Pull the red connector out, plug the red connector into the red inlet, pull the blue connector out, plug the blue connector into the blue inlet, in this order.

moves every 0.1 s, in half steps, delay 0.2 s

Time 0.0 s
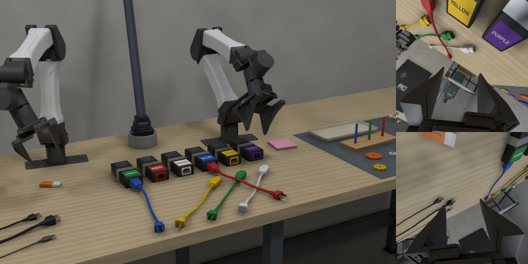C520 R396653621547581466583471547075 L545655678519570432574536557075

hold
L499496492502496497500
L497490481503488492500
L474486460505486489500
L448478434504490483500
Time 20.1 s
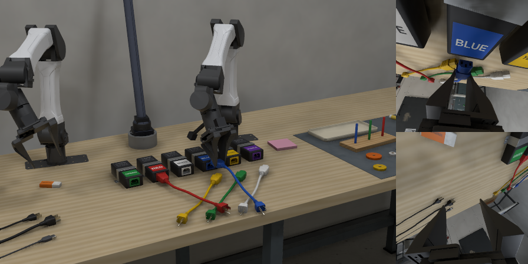C520 R396653621547581466583471547075 L517672656534582453585495552026

L482536526522502510500
L484534526520500509500
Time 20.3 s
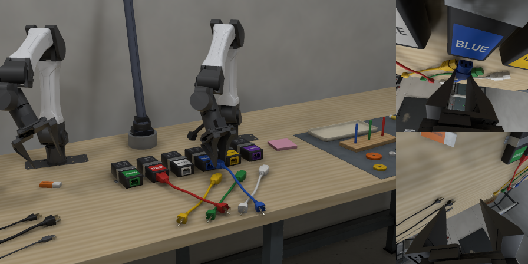C520 R396653621547581466583471547075 L517674656533583454585495552026

L488532528520500507500
L489530536521500505500
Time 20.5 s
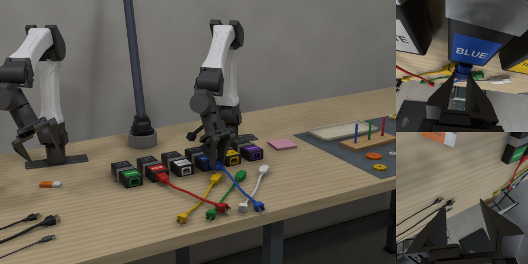C520 R396653621547581466583471547075 L516676658531585457586495551026

L489528544524502504500
L488532538523502506500
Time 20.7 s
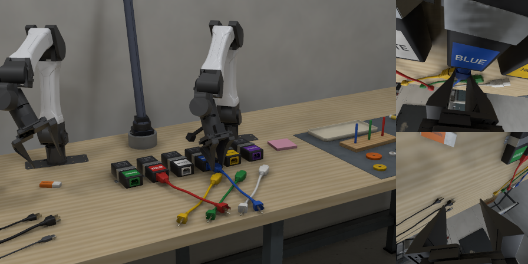C520 R396653621547581466583471547075 L515677658530586459586494551026

L484534533519502508500
L485538536521502508500
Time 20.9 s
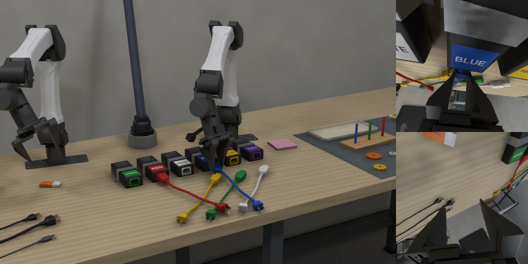C520 R396653621547581466583471547075 L515677659530586459586494550026

L483536545523504509500
L485522560526506508500
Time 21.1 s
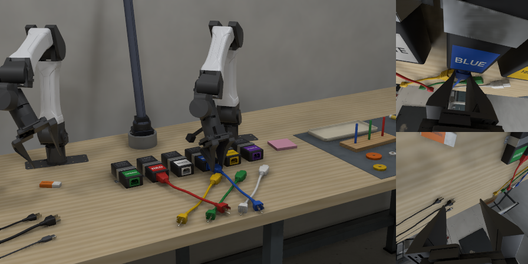C520 R396653621547581466583471547075 L514678659529587460586494550026

L484510575530508509500
L485508577
L485508577
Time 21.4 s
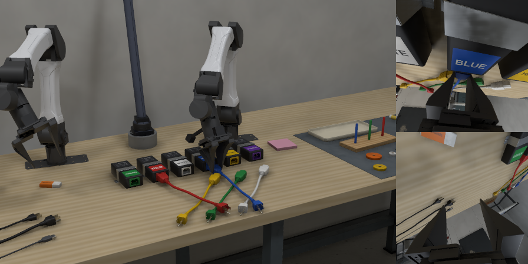C520 R396653621547581466583471547075 L514678659529587460586494550026

hold
hold
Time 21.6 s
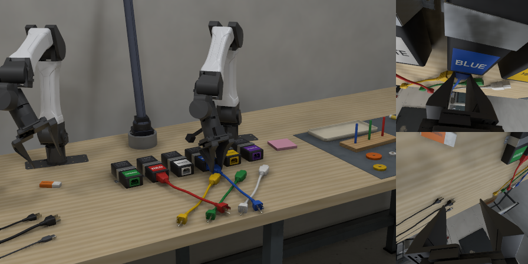C520 R396653621547581466583471547075 L514678660528588461587494549026

L477522665563512515500
L467532760600514521500
L464522851636514525500
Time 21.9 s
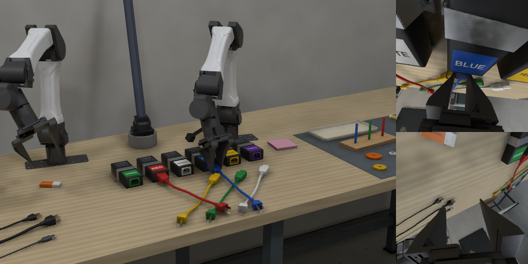C520 R396653621547581466583471547075 L514678660528588462587494549026

L464508917667514527500
L467504924675514525500
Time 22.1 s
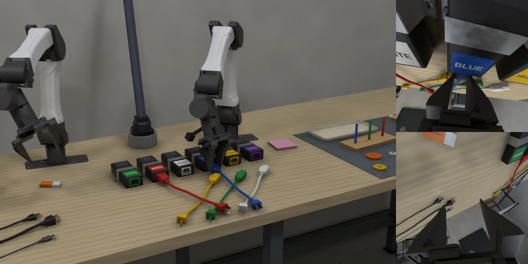C520 R396653621547581466583471547075 L513678662527588461587495549026

L466504904669514523500
L470518811633514520500
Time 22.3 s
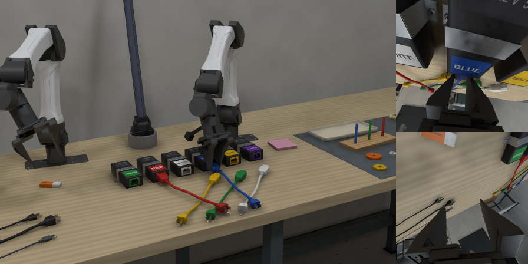C520 R396653621547581466583471547075 L513679665527588461587495549026

L500500500500500500500
hold
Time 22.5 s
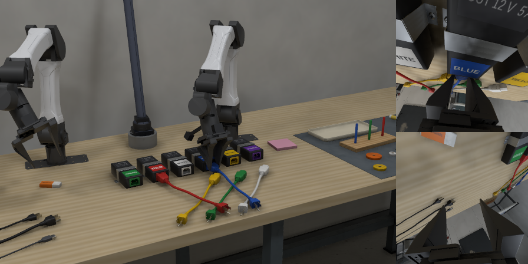C520 R396653621547581466583471547075 L513679665526588461587495549026

hold
hold
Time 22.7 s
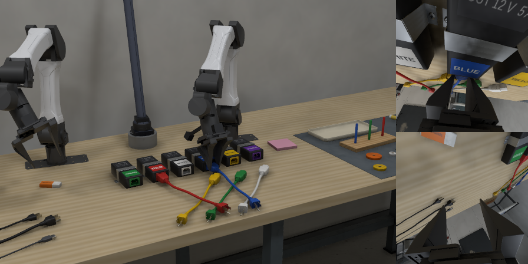C520 R396653621547581466583471547075 L512678663526588460587497549026

hold
R500500500 L513484475489496495500
L520468443475490494500
L515478461483494496500
L505492489497500498500
L505496496500500497500
L504496498
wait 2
L505496496500500497526
hold
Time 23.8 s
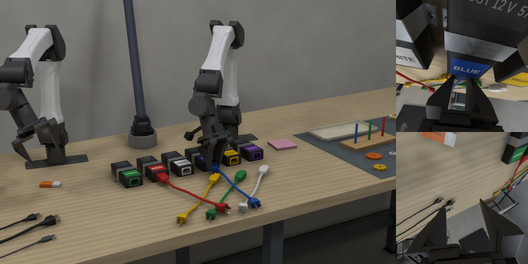C520 R396653621547581466583471547075 L513678662527587458586498550026

hold
hold
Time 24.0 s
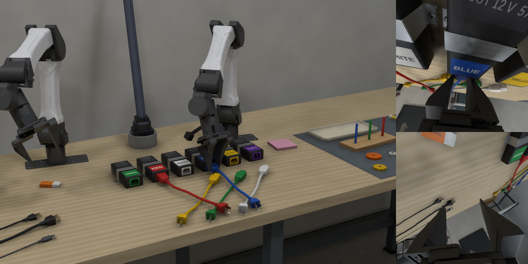C520 R396653621547581466583471547075 L513678662527587458586498550049

L506484502
L508466510502498497500
L510442517503496495500
